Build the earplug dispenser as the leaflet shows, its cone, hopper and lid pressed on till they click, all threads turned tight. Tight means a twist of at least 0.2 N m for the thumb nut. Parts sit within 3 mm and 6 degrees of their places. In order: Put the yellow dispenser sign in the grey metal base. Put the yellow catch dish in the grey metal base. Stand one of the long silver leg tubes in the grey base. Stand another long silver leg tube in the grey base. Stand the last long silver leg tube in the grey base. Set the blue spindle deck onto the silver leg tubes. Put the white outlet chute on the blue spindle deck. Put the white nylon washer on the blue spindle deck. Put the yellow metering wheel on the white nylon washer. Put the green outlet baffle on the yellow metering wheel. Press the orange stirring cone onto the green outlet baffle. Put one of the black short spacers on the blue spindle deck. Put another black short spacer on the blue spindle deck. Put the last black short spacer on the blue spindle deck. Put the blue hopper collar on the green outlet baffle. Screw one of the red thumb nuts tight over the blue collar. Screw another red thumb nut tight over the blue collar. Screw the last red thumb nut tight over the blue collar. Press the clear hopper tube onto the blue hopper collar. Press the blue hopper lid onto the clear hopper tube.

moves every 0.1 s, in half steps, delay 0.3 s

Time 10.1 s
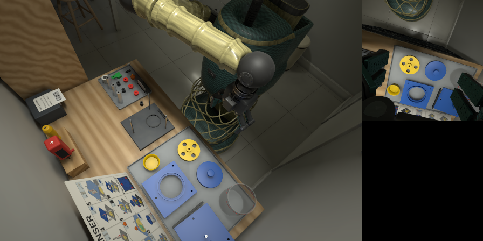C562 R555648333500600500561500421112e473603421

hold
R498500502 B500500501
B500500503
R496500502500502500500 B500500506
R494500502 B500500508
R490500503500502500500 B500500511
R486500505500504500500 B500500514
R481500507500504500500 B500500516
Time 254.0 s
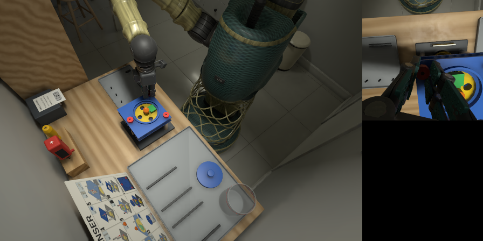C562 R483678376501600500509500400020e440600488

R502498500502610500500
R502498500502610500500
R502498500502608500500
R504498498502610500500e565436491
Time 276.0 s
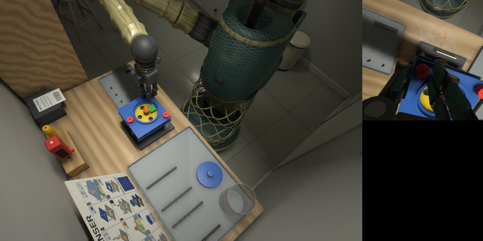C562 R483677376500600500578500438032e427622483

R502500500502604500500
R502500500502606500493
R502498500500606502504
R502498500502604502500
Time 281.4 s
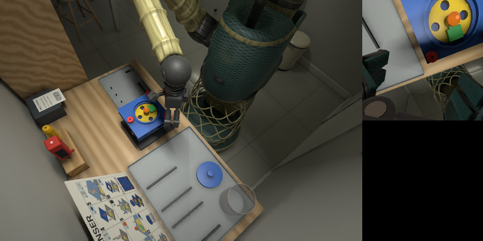C562 R512668342500600501494499600112e465579447

R581516405498462500500
R581518405498462500500
R583518406498460500500
R581516405498460500500
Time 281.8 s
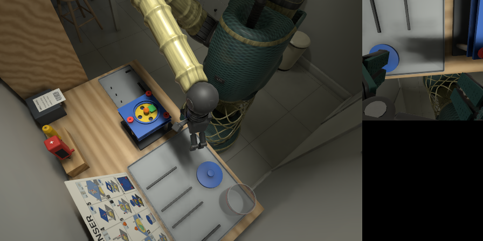C562 R531671321500600501465499594112e474583423

R581518403498462500500
R581518403498462500500
R581518405496462500500
R579516409496462500500
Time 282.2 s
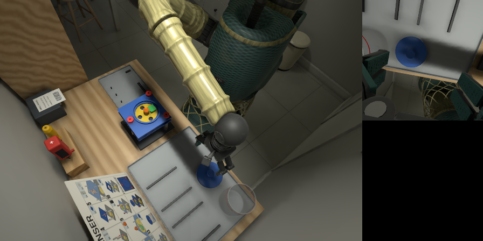C562 R549674300499600501439499579112e486592400

R568514419498466500500
R557514432498472500500
R542512449498480500500
R526508466498486500500
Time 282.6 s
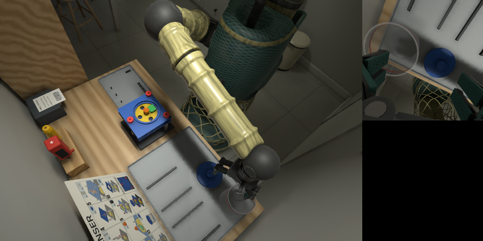C562 R566678281499600501420499559112e501603381

R513504481
hold
R498500500498500500500
hold
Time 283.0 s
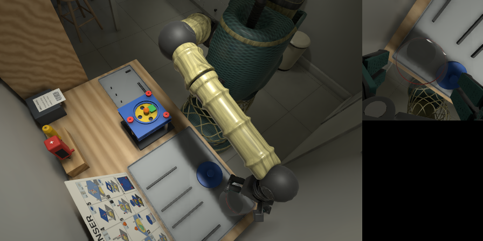C562 R572680272500600501413499550112e509609374

hold
hold
R502518498
R502536494500502500500
R500552496
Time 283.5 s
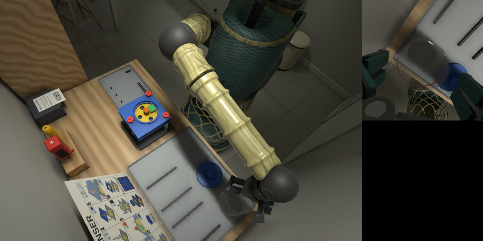C562 R572680272500600500413500550112e509609374

R500556498
R500554500
R500546500
R500532500
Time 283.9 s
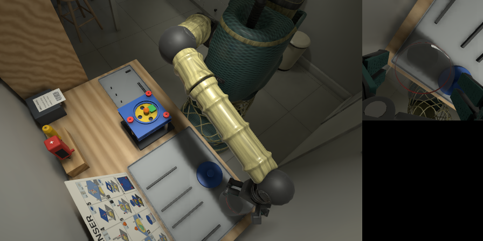C562 R573688272500600500414500551112e508613372

R500516502
R500506502
hold
hold
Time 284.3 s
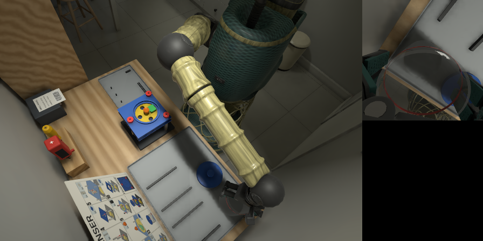C562 R572697271500600500414500551112e507616370

R500498500500500500473
hold
hold
hold
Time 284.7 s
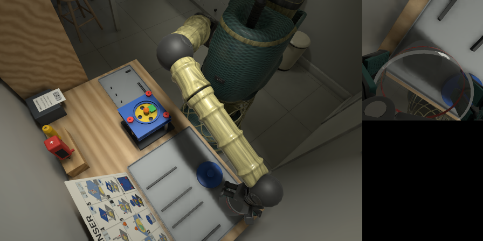C562 R572698272500600500414500551112e507616370

hold
hold
R502490500
R498476502
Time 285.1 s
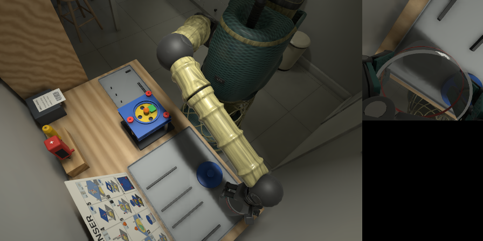C562 R572697272500600500414500551101e507616370

R483464517
R463456536500498500500
R442452554500496500500
R425448569
R416448576500496500500
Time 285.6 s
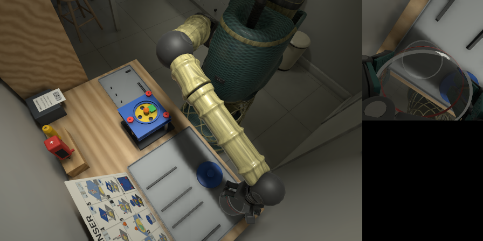C562 R570692274500600500414500550101e503612375

R416448576502496498500
R418450576502496500500
R418450576502496500500
R418448576502496500500
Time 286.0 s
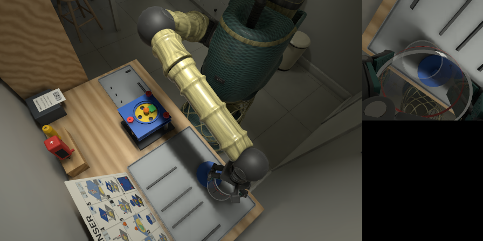C562 R554681289500600498412501548101e485602391

R416450576502496500500
R416452576502496500500
R418454576502496500500
R418456576502496500500
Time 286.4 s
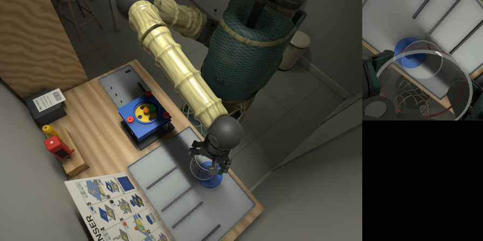C562 R536670306500600499411501545101e470596410

R417458574502496500500
R417462574
R416466576502496500500
R416474576
